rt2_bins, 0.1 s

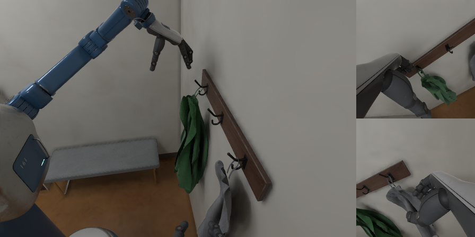R 788 -386 1580, 24 85 -46, 97 -25 4, 56, tips 22 28 177, 30 105 178, 6 105 178, -18 106 172, -39 108 155. L 795 223 1792, 0 0 -100, -100 0 0, 136, tips 21 15 175, 30 -148 177, 6 -149 178, -18 -150 173, -40 -147 146. Camera 698 -612 2191, 12 76 -64, 99 -16 -1

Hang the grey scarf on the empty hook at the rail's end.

0 128 128 128 128 128 128 150 128 128 128 128 128 128 128 128 128 128 128 128 128 128 128 129 128 128 128 128 128 0 128 128 128 128 128 128 128 128 128 128 128 128 128 128 128
